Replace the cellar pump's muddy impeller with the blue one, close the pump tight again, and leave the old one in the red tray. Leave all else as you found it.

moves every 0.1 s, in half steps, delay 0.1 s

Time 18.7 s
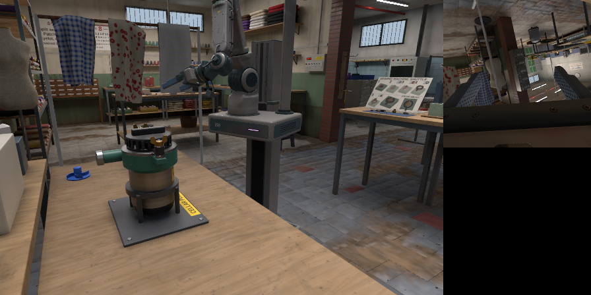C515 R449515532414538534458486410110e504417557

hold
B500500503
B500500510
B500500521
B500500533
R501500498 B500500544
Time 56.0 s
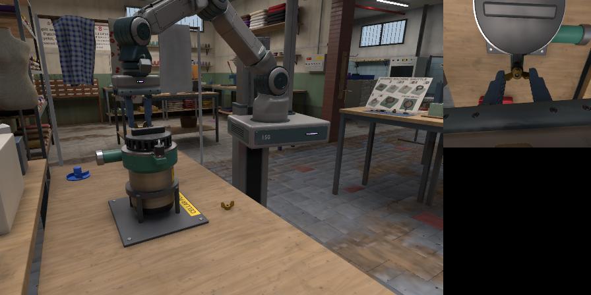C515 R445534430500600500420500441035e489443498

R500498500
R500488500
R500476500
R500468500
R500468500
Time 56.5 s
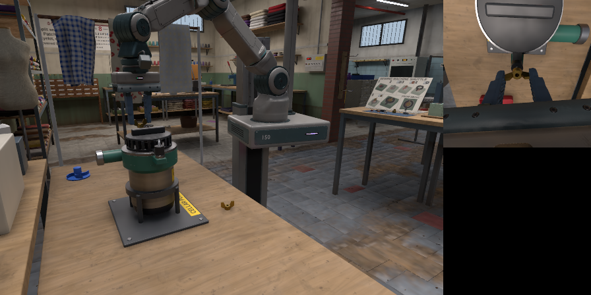C515 R445530429500600500420500441035e490442499

R500480500
R500492500
hold
hold
R509500518500508500500
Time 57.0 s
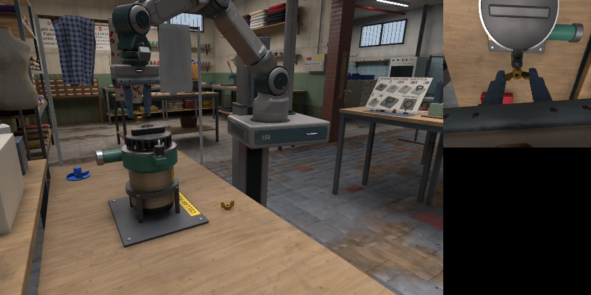C515 R445528429500600500420500441035e491441499

R518500538500518500500e514472530
R535498572500534500500
R546500596500546500500
R551514606500556500500
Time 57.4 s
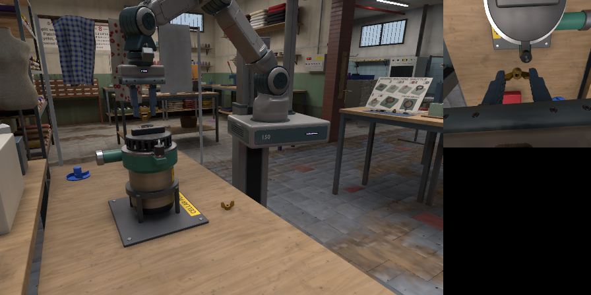C515 R449528437500600500413500451035e494436504

R547532600500558500500
R537568579500560500500
R526598557500560500500
R520620542501560498500
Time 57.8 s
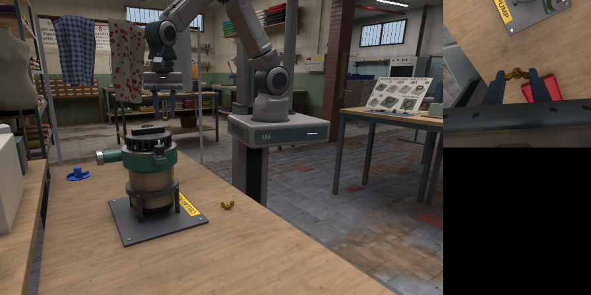C515 R458537458499600500400499494035e503427512

R517628537500558500500
R517632537500558500500
R516630534499558502500
R514618530500552500500
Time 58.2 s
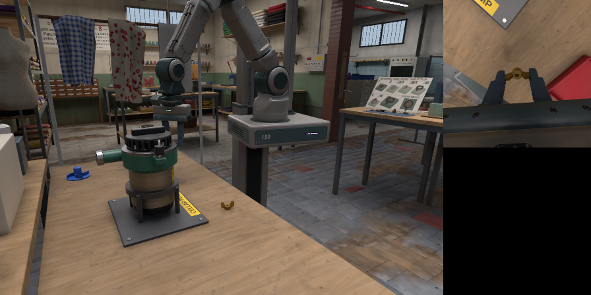C515 R462563465500600500406500535035e496435503

R511602524500542500500
R507576516500528500500
R504554508499514502500
R500532503
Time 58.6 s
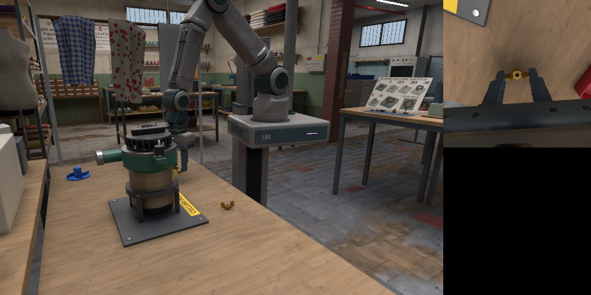C515 R464581470501600500418500558035e490443496

R502518501
R500506500500500500500
hold
hold
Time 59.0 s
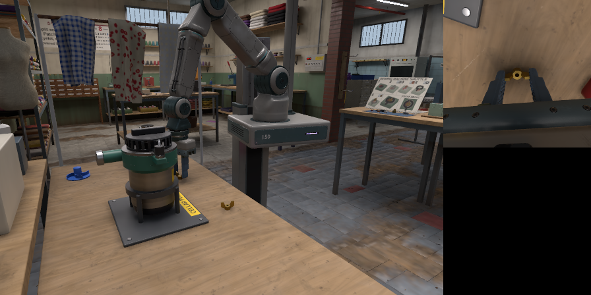C515 R464585470500600500420500559035e489446494

R500504500500500500513
hold
hold
hold
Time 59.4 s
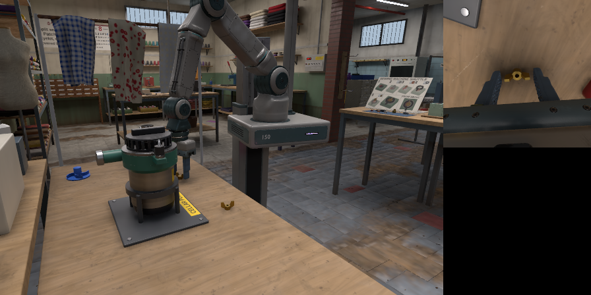C515 R464586470500600500420500560048e488446494

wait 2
R501488498
R501472496
R499442482498504506500
R496416466494510511500e555444518
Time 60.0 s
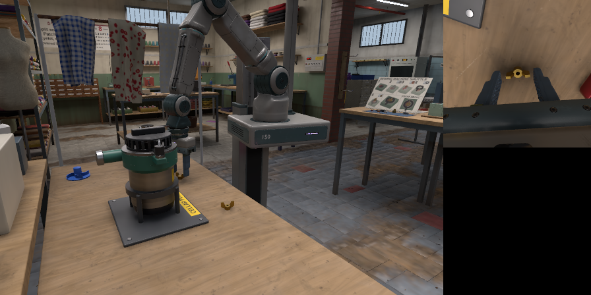C515 R464582469500600500420500560048e490444495

R494394447490514515500
R490384433488518518492
R491378423485520521500
R490376420485520521500
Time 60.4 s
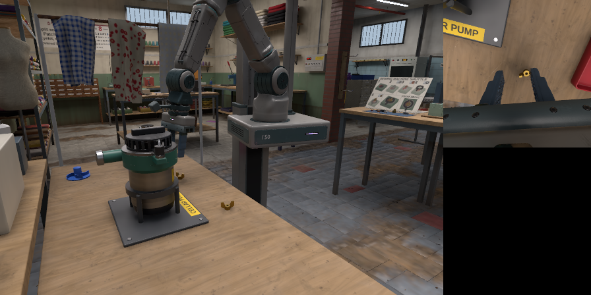C515 R463561458488599493427496568040e503433498

R490382417482520522500
R489390409481520520500
R489404396481520520500
R489414386481520520500
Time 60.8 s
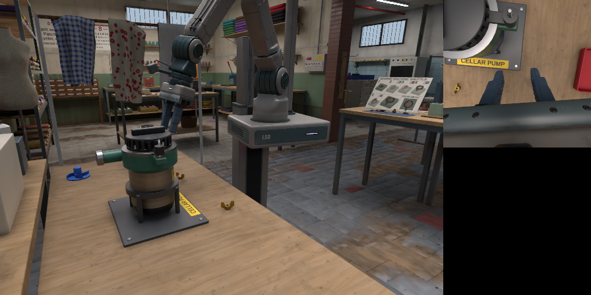C515 R461538441472595484438495578040e520424499

R489426383481518518500
R488432387482516516500
R490448414486512514500
R495466442490508510500
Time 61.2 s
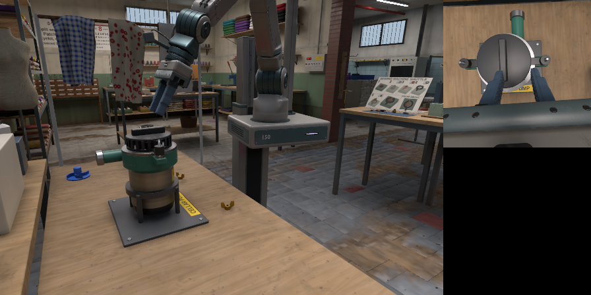C515 R458523418459588477449499586040e528425492

R499484473493504505500
R499494492
R498500499
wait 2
R497514500
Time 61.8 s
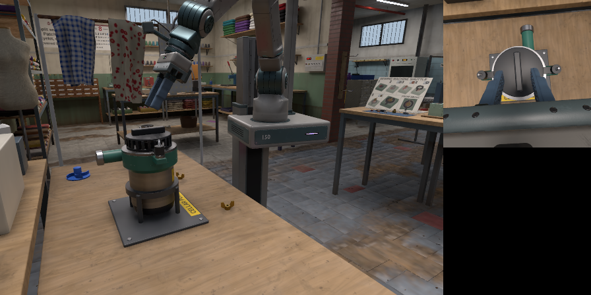C515 R458520412455586475451500587040e530426489

R494528498
R491546495e484516479
R489552494
R491548495
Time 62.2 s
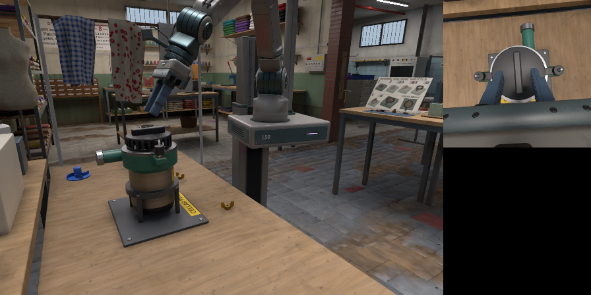C515 R457525412455586475451500587040e529428486

R494538495
R495526496
R495518496
R497510497
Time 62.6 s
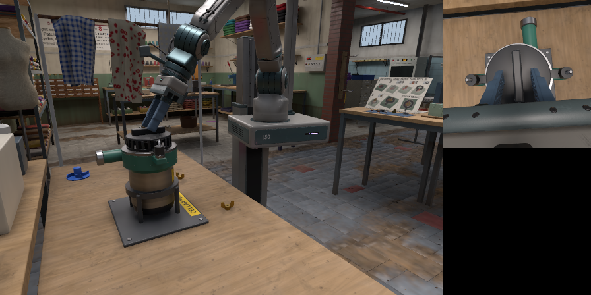C515 R456533411455586475451500587040e527431482

hold
hold
R502498501500500500460
hold
hold
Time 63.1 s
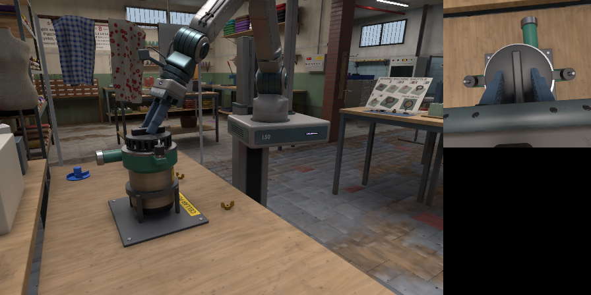C515 R455534411455586475451500587026e526432481

R500500500
R500498500
R500486500
R500470500
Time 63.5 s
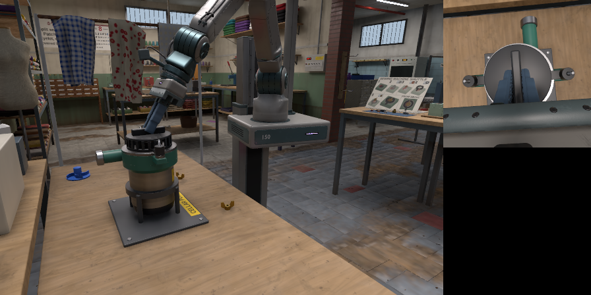C515 R455534411455586475451500587013e526432481

R500454500
R500448500
R500452500
R500462500
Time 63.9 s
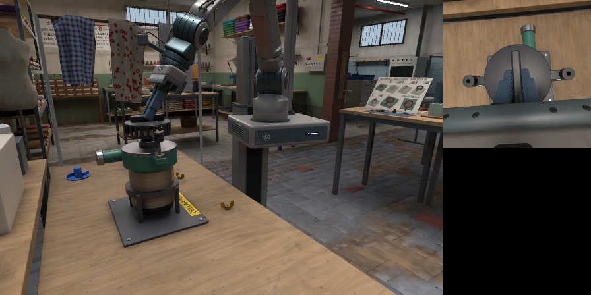C515 R455525411455586475451500587013e527429485

R500478500
R500490500
hold
hold
R513498487500498500500
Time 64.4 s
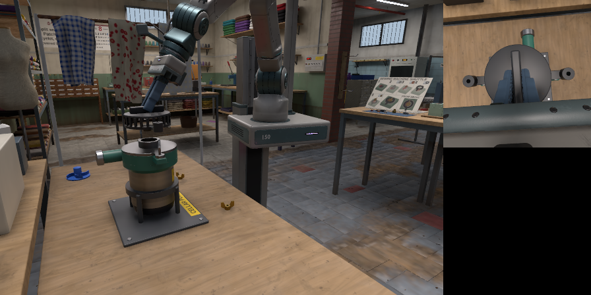C515 R455521411455586475451500587013e528428487

R528498471501494498500
R554496446503486500500
R572496427503482500500
R586494413501478498500
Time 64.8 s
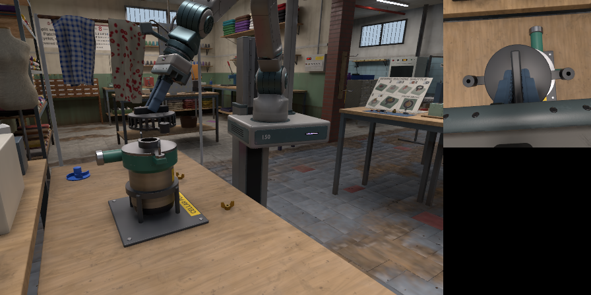C515 R463521404457586473446499584013e530429484

R590494408500478497500
R590496408500476497500
R587504411501476498500
R574528428500476500500
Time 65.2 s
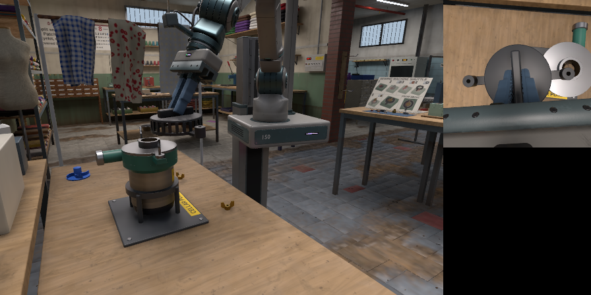C515 R478520388463587468435500576013e533432479

R555558444498476499500
R535590464498476499500e483536463
R522614476500478500500e476542460
R515626484499478502500e477548458
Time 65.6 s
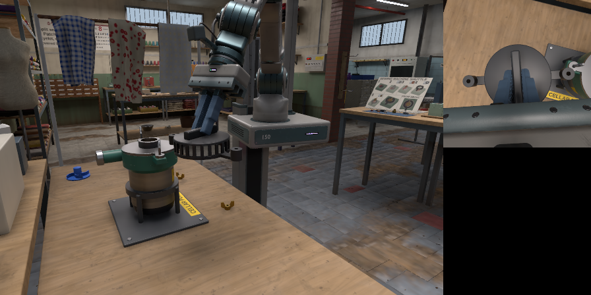C515 R491533375470587462422500562013e532440469

R514626486497476500500e480554455
R516626487497476500500e481560454
R514622486499478502500
R513610487499480502500
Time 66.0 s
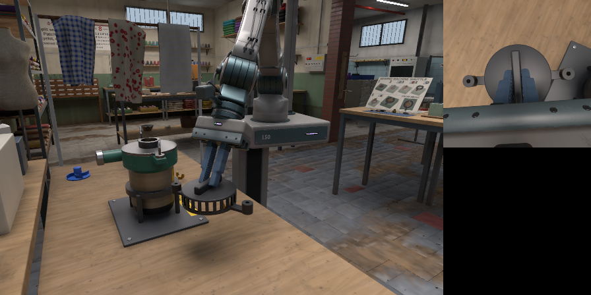C515 R494556372475587457414500551013e529449462

R510594490499484502500
R505568497497490500500
R504546498
R500526500
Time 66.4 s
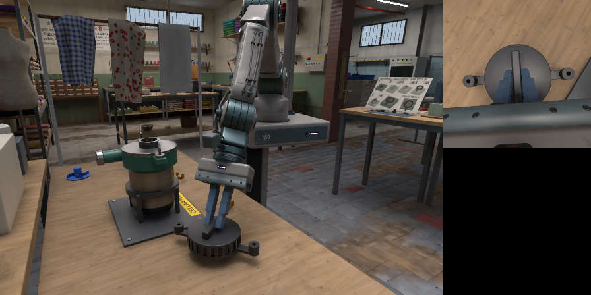C515 R496576370480586453409500541013e526461455

R500516500
hold
hold
R500502500502500501527
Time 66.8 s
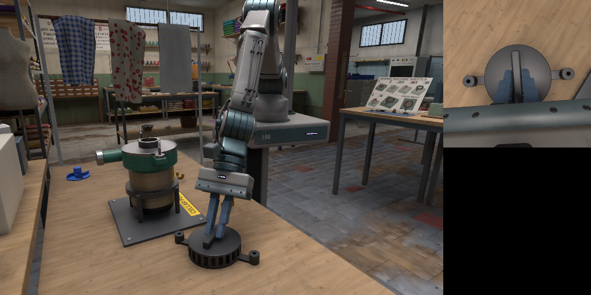C515 R496579370480586453409501541013e526463453

hold
R500502500
hold
hold
hold
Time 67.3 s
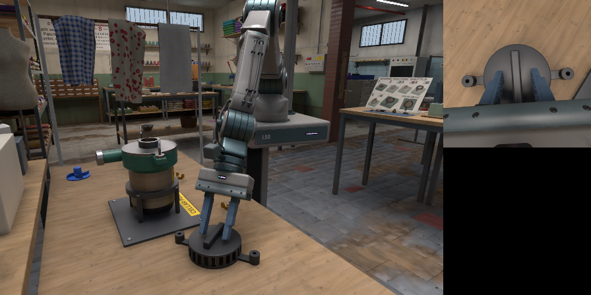C515 R496580370479586453409500541040e527463453

R500488500
R497474503500502500500
R491444511500506500500
R480418522501512498500
R469394534501522498500
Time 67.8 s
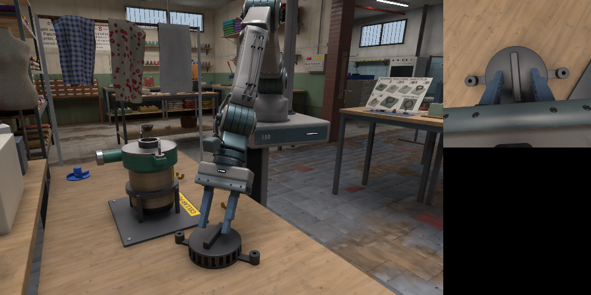C515 R495575371479586454409500542040e527460455

R459384544503528497534
R457380550504532498500
R452382553503532500500
R449390557500532500500e512440558
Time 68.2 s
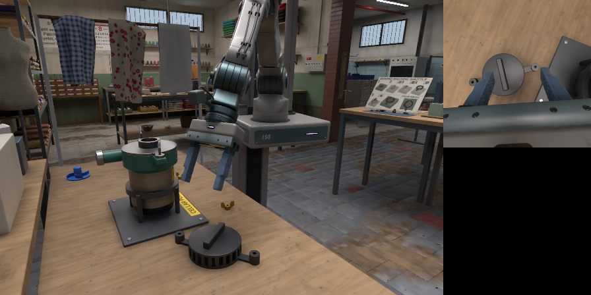C515 R488552379472587459418500557074e529445466

R443404564500532500500e505448558
R429430579500532500500
R418454588500532503500
R416472594500532503500
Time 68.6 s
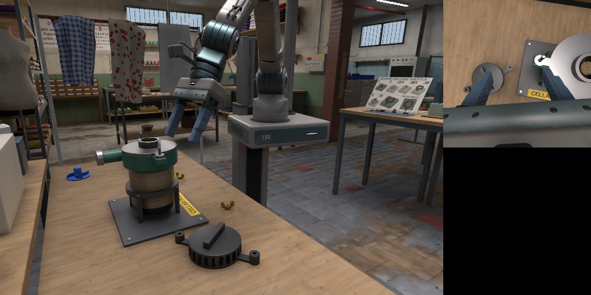C515 R476533392464587466432500574074e531434478

R419478591499528502500
R436486572499522502500
R455492549499514502500
R481496520500508503500
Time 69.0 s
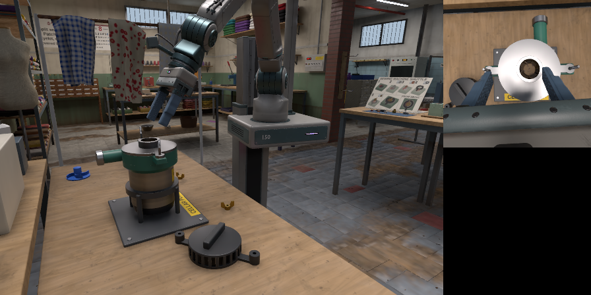C515 R460528410457586474448500586074e529429484

R494498508
hold
hold
hold
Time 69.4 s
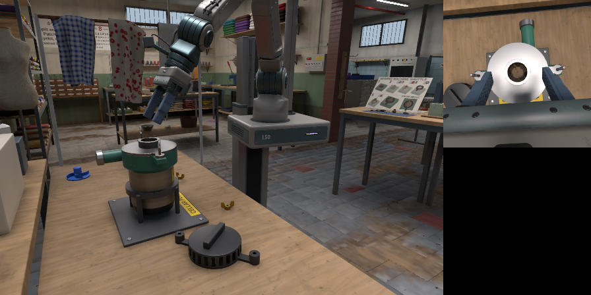C515 R458528412455586475451500587074e530429485

R497512497
R495528496
R492544494
R492552494
R491548492
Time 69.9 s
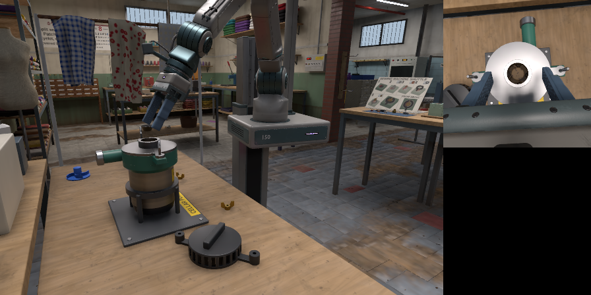C515 R457534412455586475451500587074e528432480

R491538495
R493526497
R496516499
R498510499
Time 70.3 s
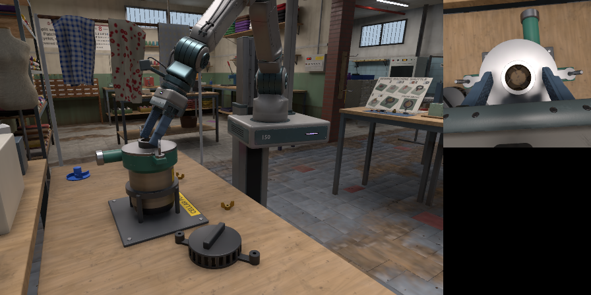C515 R455541411455586475451500587074e526435477

hold
hold
R500498500500500500460
R499498502500500500460
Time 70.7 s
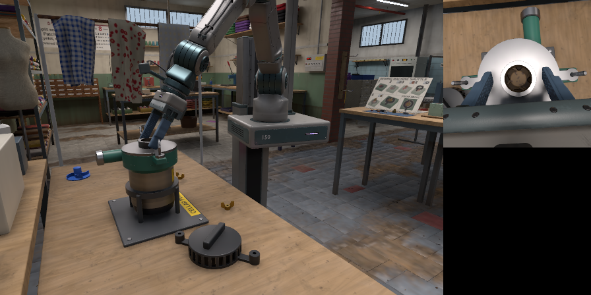C515 R455542410455586475451500587074e526436476

R499500502500500500460
R500500500500500500490
R500498500500500500490
R500486500500500500490
R500470500
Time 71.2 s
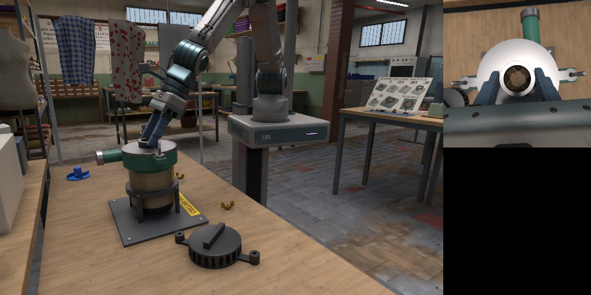C515 R455542411455586475451500587052e526436476

R502452501
R502446501
R500448500
R500460500
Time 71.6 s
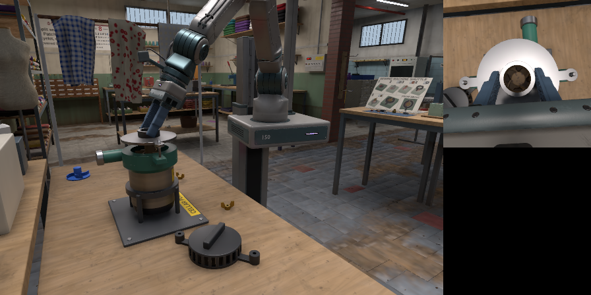C515 R455534411455586475451500587052e527432480

R500476500
hold
hold
hold
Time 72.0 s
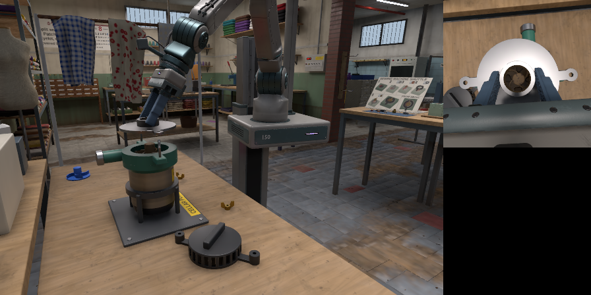C515 R455529411455586475451500587052e527431483

R486498511500502500500
R466496526500504500500
R433496551500510497500
R408494569500514497500
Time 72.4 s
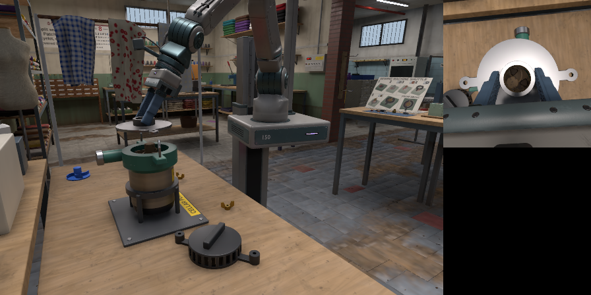C515 R450529414455586476453500588052e526431483

R392494582500516500500e440504529
R388496584500516500500
R394506584500518500500
R401520577500518500500
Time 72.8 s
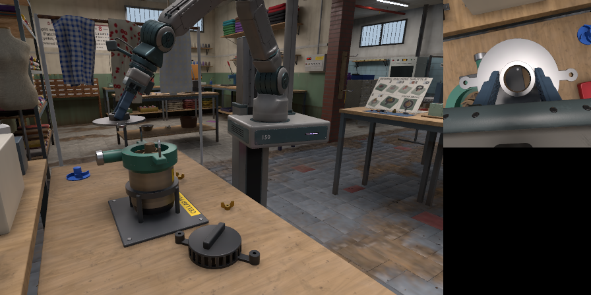C515 R428528430453587481463500593052e515431489

R421554559502518501500
R441586545502518501500
R458618533502518501500
R465628528500516503500
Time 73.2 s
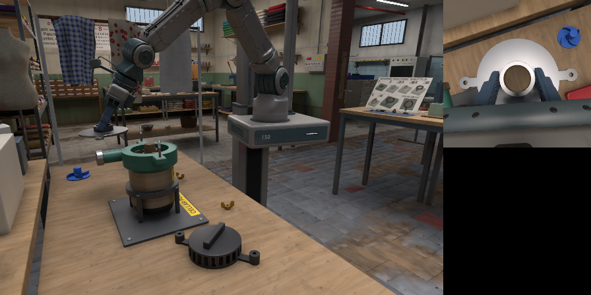C515 R413541441451587488476500597052e504438487

R469634526499516502500
R470632524499516502500
R472624521500516503500
R478608518500512503500
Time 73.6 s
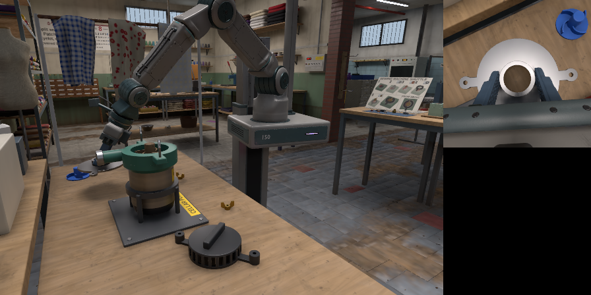C515 R405571447449586494488500599052e494459474

R487582510499508502500
R492556507
R499532502500502500500
R503518500
